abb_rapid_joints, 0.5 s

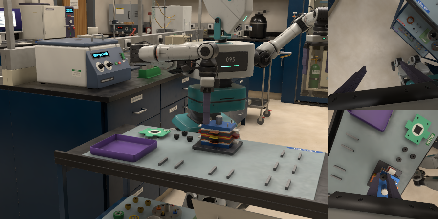R joints 110 55 -100 94 -78 95 160, 478 -308 125, 0 1 -100, -86 50 0, 24. L joints -1 124 25 110 130 -96 31, 336 355 256, 0 0 -100, 0 -100 0, 128. Torso joints 263. Base. Camera 1742 -1033 521, -89 39 -24, 40 92 1
T_ROB_R: MoveAbsJ [109.7,54.8,-99.7,94.5,-78.0,95.4,159.6], vmax, fine, tool0;
T_ROB_R: g_MoveTo 23.6;
T_ROB_L: MoveAbsJ [-1.3,124.2,24.6,110.2,130.0,-96.3,30.5], vmax, fine, tool0;
T_ROB_L: g_MoveTo 128.0;
Set_torso [263.5];
Set_base [0.0,0.0,0.0];

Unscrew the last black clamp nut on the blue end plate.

T_ROB_R: MoveAbsJ [108.6,54.9,-98.0,94.8,-78.9,96.1,103.0], vmax, fine, tool0;
T_ROB_R: g_MoveTo 14.2;
T_ROB_L: MoveAbsJ [-1.3,124.2,24.6,110.1,130.0,-96.4,30.5], vmax, fine, tool0;
Set_base [-0.1,0.0,0.0];
